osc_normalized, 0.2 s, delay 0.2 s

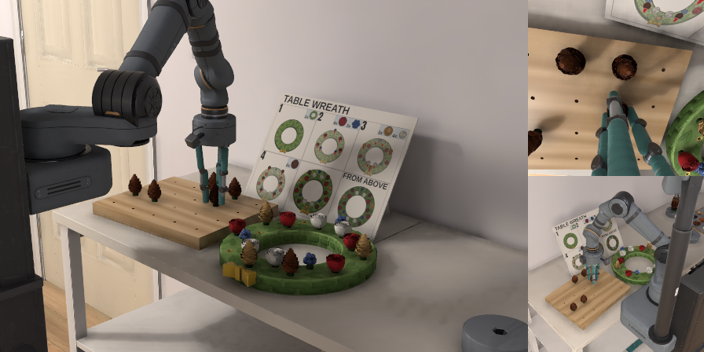R 502 23 54, 0 1 -100, 82 -57 0, 31. Camera -645 -1271 649, 68 67 -30, 70 -71 1

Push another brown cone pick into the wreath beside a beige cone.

[0.002, -0.008, 0.152, 0.000, 0.000, 0.000, 0.60]
